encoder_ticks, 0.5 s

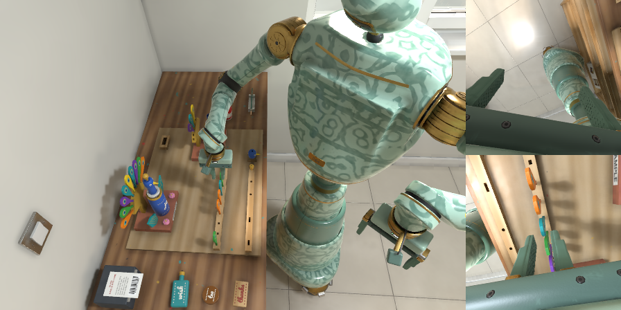R joints 11 41 -29 116 82 -118 37, 343 -260 171, 6 6 -100, 66 -76 -1, 23. L joints 112 73 -110 138 126 -103 96, 291 288 386, 0 0 -100, 0 -100 0, 110. Torso joints 562. Base. Camera 709 253 1126, -39 -45 -80, -71 70 -5
2176,2515,1717,3363,2979,707,2475,23,3318,2881,794,3620,3481,874,3140,110,562,0,0,2048

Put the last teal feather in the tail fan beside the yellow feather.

2165,2493,1710,3332,2927,745,2437,23,3318,2881,794,3619,3482,874,3139,110,562,0,0,2048
